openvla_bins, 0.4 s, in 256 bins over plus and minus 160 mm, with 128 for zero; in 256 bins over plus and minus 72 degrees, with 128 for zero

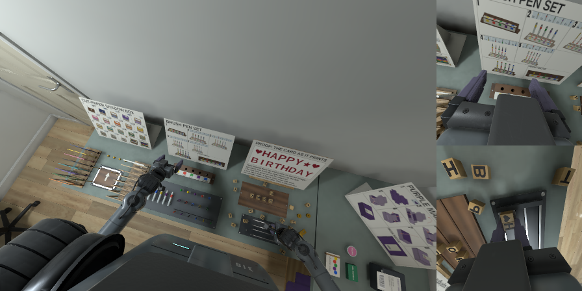R 329 495 863, 1 31 95, -26 92 -30, 23. L -250 79 792, 18 -38 91, 96 25 -8, 94. Base. Camera 1006, 0 -31 -95

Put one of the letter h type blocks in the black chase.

128 128 128 128 128 128 90 128 128 128 128 128 128 255 128 128 128
